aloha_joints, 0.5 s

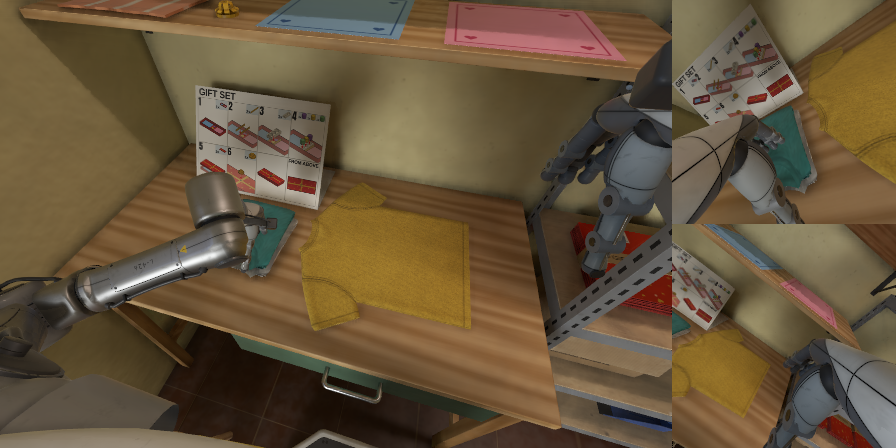R joints 108 72 -61 136 -86 94 -90, 389 -142 458, 0 0 -100, 100 0 0, 104, tips 9 -10 133, 25 112 135, 7 113 135, -11 113 131. L joints 13 53 -31 137 26 -100 67, 477 315 118, -17 2 -99, -96 -24 16, 104, tips 9 10 133, 25 -112 135, 7 -113 135, -11 -113 131. Torso joints 775. Base. Head 16 49. Camera 130 22 671, 63 18 -75, 28 -96 0
[0.233, 0.926, -0.548, 2.399, 0.461, -1.749, 1.165, 1.00, 0.009, 0.010, 0.133, 0.025, -0.112, 0.135, 0.007, -0.113, 0.135, -0.011, -0.113, 0.131, 1.888, 1.257, -1.057, 2.381, -1.506, 1.633, -1.573, 1.00, 0.009, -0.010, 0.133, 0.025, 0.112, 0.135, 0.007, 0.113, 0.135, -0.011, 0.113, 0.131, 0.775, 0.000, 0.000, 0.000, 0.280, 0.849]

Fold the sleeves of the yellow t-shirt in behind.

[0.375, 0.797, -0.922, 2.465, 0.203, -1.758, 1.285, 1.00, 0.009, 0.010, 0.133, 0.025, -0.112, 0.135, 0.007, -0.113, 0.135, -0.011, -0.113, 0.131, 1.887, 1.258, -1.057, 2.382, -1.507, 1.632, -1.573, 1.00, 0.009, -0.010, 0.133, 0.025, 0.112, 0.135, 0.007, 0.113, 0.135, -0.011, 0.113, 0.131, 0.776, 0.000, 0.000, 0.000, 0.281, 0.849]
